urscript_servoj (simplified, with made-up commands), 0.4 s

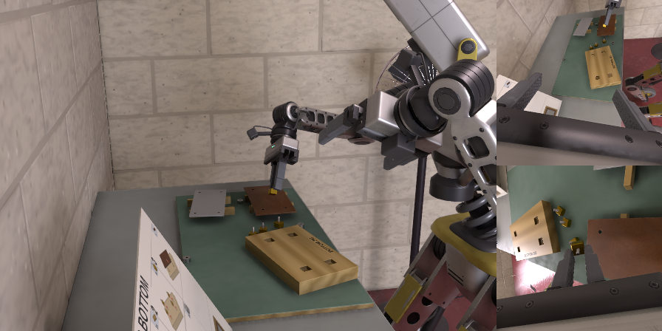R joints -19 63 25 126 -85 76 17, 350 -286 94, 31 56 -77, 20 -83 -52, 17. L joints 49 59 2 111 -61 97 -50, 370 248 345, 26 -79 -56, -91 0 -42, 110. Torso joints 349. Base. Camera 718 1004 585, -21 -93 -31, -97 23 -2
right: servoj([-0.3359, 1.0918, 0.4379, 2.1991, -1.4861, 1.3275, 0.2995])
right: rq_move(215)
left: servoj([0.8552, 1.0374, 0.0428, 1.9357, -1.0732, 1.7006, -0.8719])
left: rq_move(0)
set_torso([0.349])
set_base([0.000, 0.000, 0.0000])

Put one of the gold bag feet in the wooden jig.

right: servoj([0.1861, 1.2222, -0.1293, 2.1077, -1.5541, 1.2434, 0.4313])
right: rq_move(255)
left: servoj([0.8574, 1.0373, 0.0406, 1.9345, -1.0737, 1.7010, -0.8718])
set_base([0.000, 0.000, 0.0002])
